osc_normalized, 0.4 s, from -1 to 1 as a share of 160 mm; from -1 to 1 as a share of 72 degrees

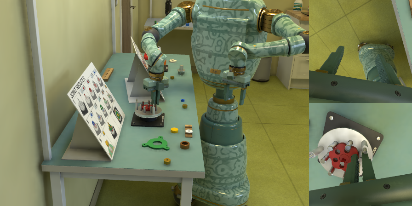R 563 -109 902, -2 -4 -100, -92 40 0, 9. L 467 236 965, 0 0 -100, -17 -99 0, 66. Base. Camera 1882 760 1538, -77 -51 -37, -56 83 2

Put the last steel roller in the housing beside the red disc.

[0.002, 0.003, 0.001, 0.000, 0.000, 0.000, 0.57, 0.000, 0.000, 0.000, 0.000, 0.000, 0.000, -0.19, 0.000, 0.000, 0.000]
